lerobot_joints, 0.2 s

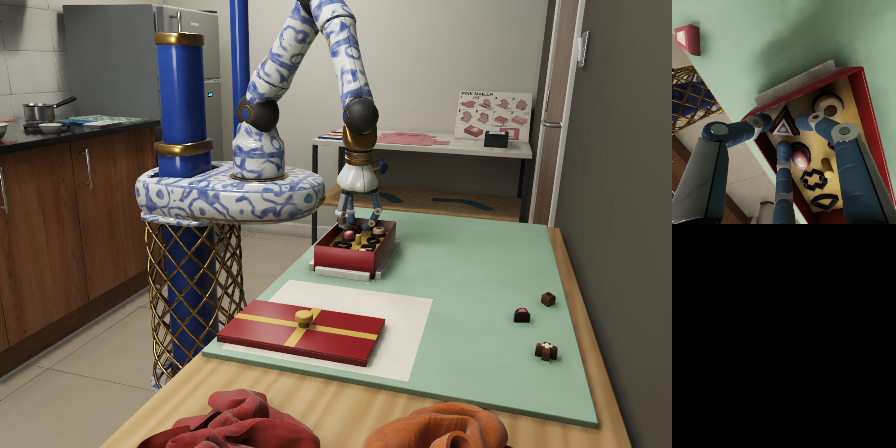R joints 13 29 -22 121 23 41 4, 377 -174 63, -5 13 -99, 55 -82 -13, 32, tips 0 -24 146, 20 12 147, -21 12 147. Torso joints 507. Base. Camera 670 -1344 424, -27 92 -29, 96 28 2
{"j1.pos": 13.2, "j2.pos": 29.3, "j3.pos": -22.1, "j4.pos": 120.8, "j5.pos": 23.4, "j6.pos": 40.9, "j7.pos": 3.9, "grip.pos": 22, "thumb_x.pos": 0.0, "thumb_y.pos": -24.0, "thumb_z.pos": 146.4, "index_x.pos": 19.9, "index_y.pos": 11.9, "index_z.pos": 146.6, "middle_x.pos": -21.1, "middle_y.pos": 12.2, "middle_z.pos": 146.6, "t1.pos": 506.6, "forward.pos": 0.0, "left.pos": 0.0, "turn_left.pos": 0.0}

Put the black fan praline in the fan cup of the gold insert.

{"j1.pos": 12.6, "j2.pos": 28.1, "j3.pos": -22.7, "j4.pos": 120.7, "j5.pos": 22.6, "j6.pos": 42.1, "j7.pos": 4.6, "grip.pos": 22, "thumb_x.pos": 0.0, "thumb_y.pos": -24.2, "thumb_z.pos": 146.4, "index_x.pos": 20.0, "index_y.pos": 12.1, "index_z.pos": 146.6, "middle_x.pos": -20.0, "middle_y.pos": 12.2, "middle_z.pos": 146.6, "t1.pos": 506.7, "forward.pos": 0.0, "left.pos": 0.2, "turn_left.pos": 0.0}
